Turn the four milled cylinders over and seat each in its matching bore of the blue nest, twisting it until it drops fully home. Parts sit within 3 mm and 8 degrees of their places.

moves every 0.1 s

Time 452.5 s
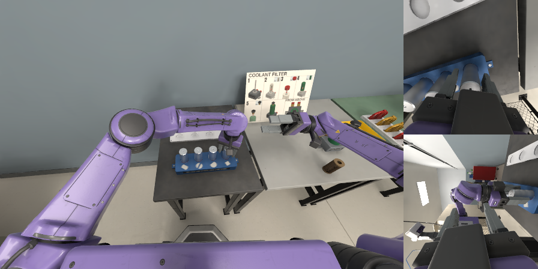C551 R562596336400500498499597522060e634577256 L533647336500600500591500460056e461567302

L500500500
L500498500
L500490500
L501481500
L500471500
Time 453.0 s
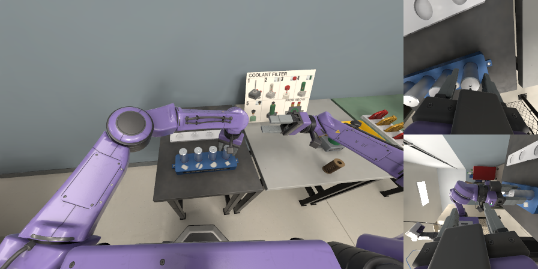C551 R562596336400500498499597522060e633577256 L533643336500600500592500460056e460565302

L500465500
L497460499e493480497
L493458496e489478497
L484459492e480475497
L476461489500500501500e473473496
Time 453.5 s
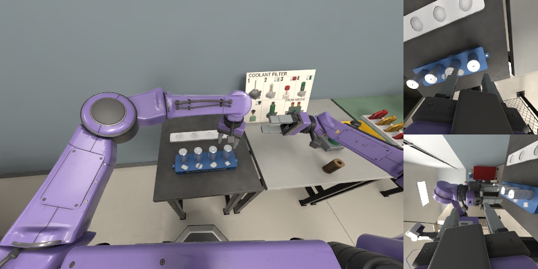C551 R562596336400500498499597522060e633577256 L530624335500600501592500460056e455555300

L473467488e470476495
L475473488e473480495
L480481490
L486487493
L493494497
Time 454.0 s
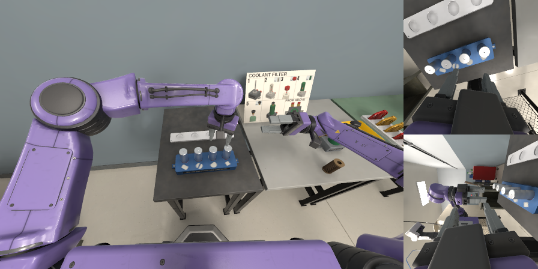C551 R562596336400500498499597522060e634577256 L520613330500600501592500460056e444546298

L497497499
hold
hold
hold
hold
